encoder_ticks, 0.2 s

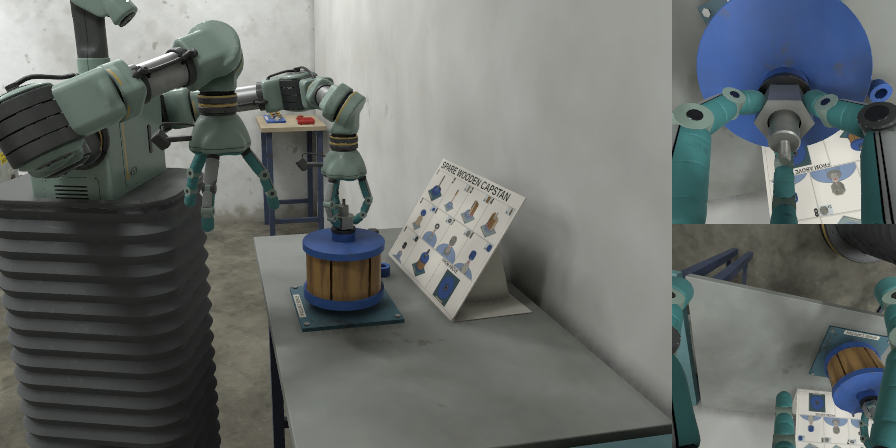R joints 116 63 -90 118 -116 131 100, 384 -320 327, 0 0 -100, 0 100 0, 142, tips 0 -82 147, 71 41 147, -71 41 147. L joints 99 14 -96 82 132 -106 41, 537 30 209, 0 0 -100, -50 87 0, 35, tips 0 26 147, 22 -13 146, -22 -13 146. Torso joints 380. Base. Camera 678 -1242 599, -12 95 -30, 99 12 0
3363,2767,1024,3395,723,3541,3187,142,0,-82,147,71,41,147,-71,41,147,3170,2209,958,2982,3553,844,2513,35,0,26,147,22,-13,146,-22,-13,146,380,0,0,2048

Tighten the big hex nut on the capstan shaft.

3362,2767,1024,3395,723,3541,3187,142,0,-82,147,71,41,147,-71,41,147,3122,2209,1037,2979,3541,755,2176,20,0,6,138,-1,3,134,-1,-1,135,380,0,0,2048
